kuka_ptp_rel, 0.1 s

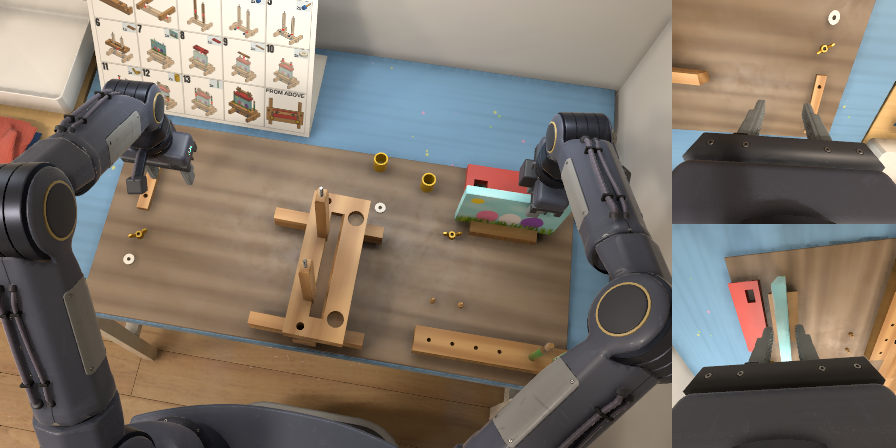R joints 24 50 22 68 -40 66 -82, 584 -330 137, 0 1 -100, -100 0 0, 32. L joints -6 42 -20 87 -8 50 -4, 526 278 139, -1 0 -100, 1 100 0, 52. Torso joints 550. Base. Camera 110 -91 1166, 34 7 -94, 18 -98 -1

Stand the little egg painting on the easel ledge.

L: PTP_REL {A1 2.87, A2 2.54, A3 0.56, A4 -4.01, A5 0.49, A6 0.71, A7 -2.20}
